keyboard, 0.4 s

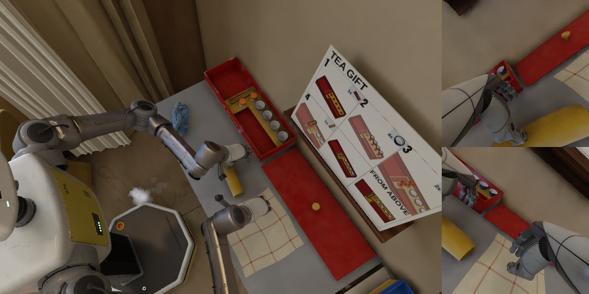R 61 1061 194, 0 100 0, 87 0 49, 20, tips 16 33 134, 25 69 136, 6 69 135, -12 69 131. L 5 1098 394, 0 100 -1, -88 -1 -48, 73, tips 11 -7 134, 25 -96 136, 6 -96 135, -11 -96 132. Base. Camera 1169, -6 92 39, 100 6 0

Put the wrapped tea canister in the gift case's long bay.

L> a13 r1 s10 i1 e1 l1 x6 thumb 1 -2 0 index 0 2 0 middle 0 2 0 ring 0 2 0
